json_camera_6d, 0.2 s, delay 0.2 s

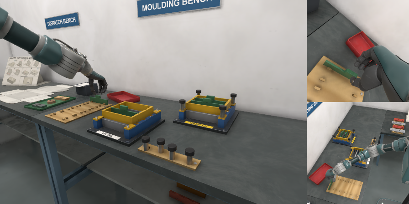R -337 -61 1109, 4 95 31, 55 -28 79, 27, tips 15 26 125, 21 68 125, 4 68 125, -13 68 121, -28 69 110. Base. Camera 347, -3 -95 -30
{"arm": {"position": [-0.337, -0.061, 1.109], "rotation": [-0.833, -0.138, 0.535, 0.551, -0.278, 0.787], "gripper": 0.027, "thumb": [0.015, 0.026, 0.125], "index": [0.021, 0.068, 0.125], "middle": [0.004, 0.068, 0.125], "ring": [-0.013, 0.068, 0.121], "little": [-0.028, 0.069, 0.110]}, "base": [0.000, 0.000, 0.000]}

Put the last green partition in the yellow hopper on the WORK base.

{"arm": {"position": [-0.336, -0.058, 1.110], "rotation": [-0.833, -0.140, 0.535, 0.551, -0.278, 0.787], "gripper": 0.019, "thumb": [0.015, 0.032, 0.125], "index": [0.021, 0.065, 0.125], "middle": [0.004, 0.064, 0.125], "ring": [-0.013, 0.065, 0.121], "little": [-0.028, 0.065, 0.110]}, "base": [0.000, 0.000, 0.000]}
